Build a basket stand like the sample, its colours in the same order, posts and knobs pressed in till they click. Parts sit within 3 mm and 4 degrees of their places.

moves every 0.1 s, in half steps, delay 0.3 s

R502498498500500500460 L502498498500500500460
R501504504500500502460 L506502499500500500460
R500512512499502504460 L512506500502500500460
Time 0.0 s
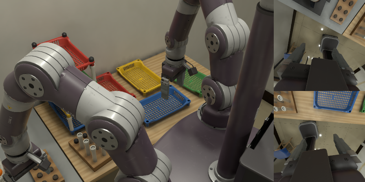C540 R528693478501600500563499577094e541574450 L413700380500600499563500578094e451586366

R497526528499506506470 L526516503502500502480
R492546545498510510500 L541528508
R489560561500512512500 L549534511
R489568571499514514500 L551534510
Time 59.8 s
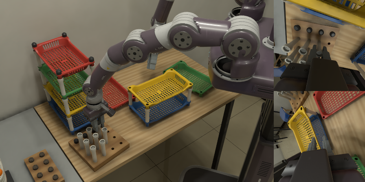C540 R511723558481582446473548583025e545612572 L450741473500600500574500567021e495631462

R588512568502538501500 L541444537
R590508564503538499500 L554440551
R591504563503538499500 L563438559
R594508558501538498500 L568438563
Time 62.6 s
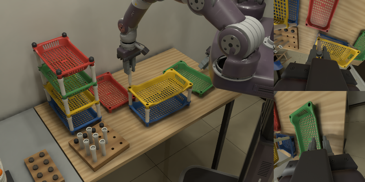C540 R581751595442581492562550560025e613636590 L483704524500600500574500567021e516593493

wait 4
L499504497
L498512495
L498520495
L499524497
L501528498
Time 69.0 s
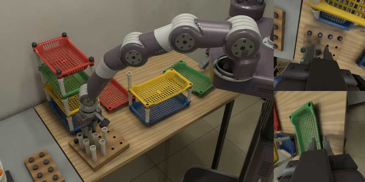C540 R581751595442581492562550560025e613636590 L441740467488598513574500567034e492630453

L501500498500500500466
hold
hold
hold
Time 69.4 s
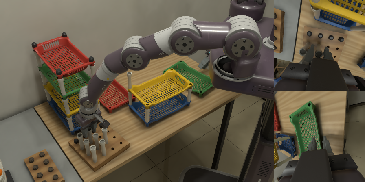C540 R581751595442581492562550560025e613636590 L441742467488598513574500567034e493633453

L501496498
L501484498
L501470498
L503446499500508500500
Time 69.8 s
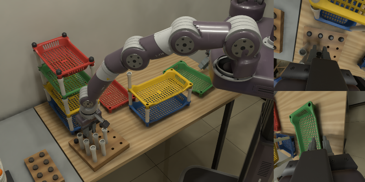C540 R581751595442581492562550560025e613636590 L441742467488598513574500567021e493633453

L508428502500518500500
L515420506500528500500
L524422514500534500500
L534428521498538499500
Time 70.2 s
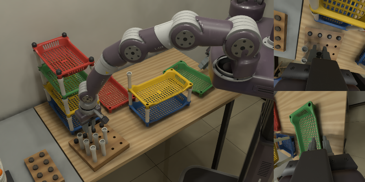C540 R581751595442581492562550560025e613636590 L441734467488598514577500564022e492626453

L543434529498540499500
L551442536499540497500
L556450539501538498500
L562458540501538498500
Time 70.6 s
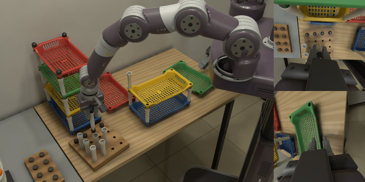C540 R581751595442581492562550560025e613636590 L447716472492598516592501540022e494604456

L565464539501540498500
L567470540500540500500
L569474541500538500500
L571478540499538497500
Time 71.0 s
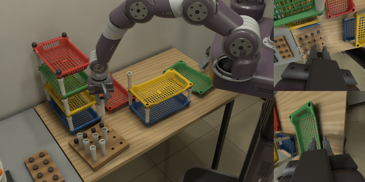C540 R581751595442581492562550560025e613636590 L458708480496598517599501517022e498595460

L574480540499538497500
L575484538500538500500
L574488535500538500500
L577490534501540498500
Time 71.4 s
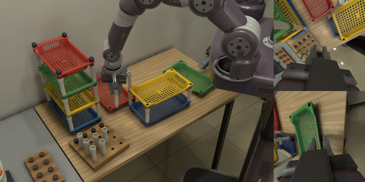C540 R581751595442581492562550560025e613636590 L472703489501599517599501488022e504587466

L578492533501540498500
L576494532501538498500
L576494532501538498500
L578494533501538498500
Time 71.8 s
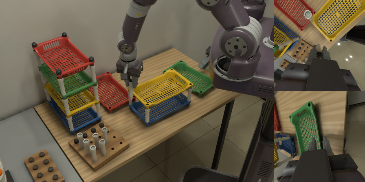C540 R581751595442581492562550560025e613636590 L488701497506599516592501461022e511582472

L578494533500538500500
L576494532500538500500
L576494532501538498500
L575494533501538498500
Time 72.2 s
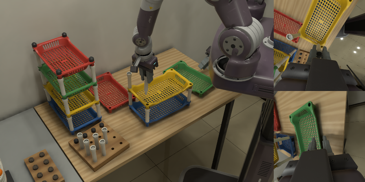C540 R581751595442581492562550560025e613636590 L505700504510599513577500437022e520579479

L575496533501538498500
L575498533501538498500
L575502533501538498500
L576504536500536500500
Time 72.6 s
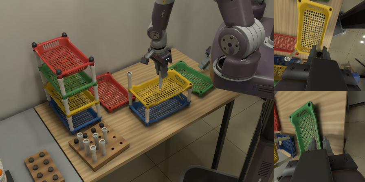C540 R581751595442581492562550560025e613636590 L521699512513599509557500418022e529577486

L574508535500536500500
L574512535501538498500
L574514532501538498500
L569516532503536499500
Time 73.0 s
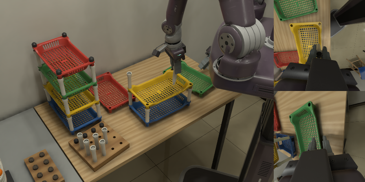C540 R581751595442581492562550560025e613636590 L537700519515599505532500405022e539578493

L562516528503532499500
L546512519501524498500
L527508513501514498500
L511504504501506498500
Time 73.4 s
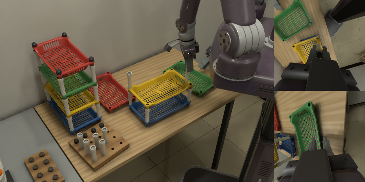C540 R581751595442581492562550560025e613636590 L552703527516599501505500400022e549581500

hold
hold
hold
hold
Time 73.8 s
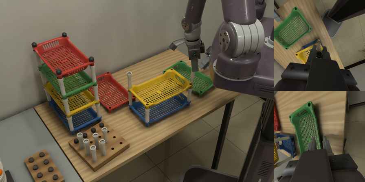C540 R581751595442581492562550560025e613636590 L557705529517599499495500400022e554584503

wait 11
L494504494
L491510492
L492518493
L497524496
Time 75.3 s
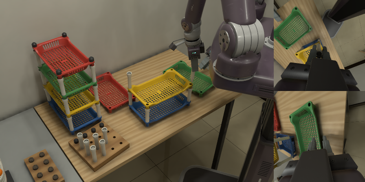C540 R581751595442581492562550560025e613636590 L557705529517599499496500400022e554584503

L498528499
L501528498
L502522497
L501516494
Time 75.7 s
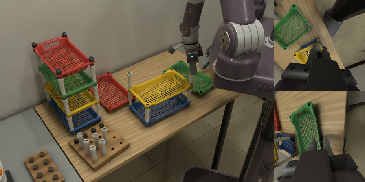C540 R581751595442581492562550560025e613636590 L555709528517599499495500400022e552587503

L502516492
L502520492
hold
L499518493
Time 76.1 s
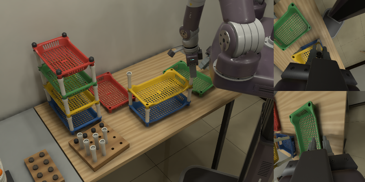C540 R582751595442581492562550560025e613636590 L556713528517599500495500400022e552591504

hold
hold
L498508495
L497500496498500499512
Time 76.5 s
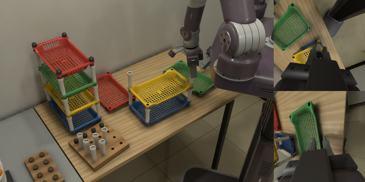C540 R582751595442581492562550560025e613636590 L556713528517599500496501400021e552591504

L497498496
L499498497
hold
L501496498
L499486497
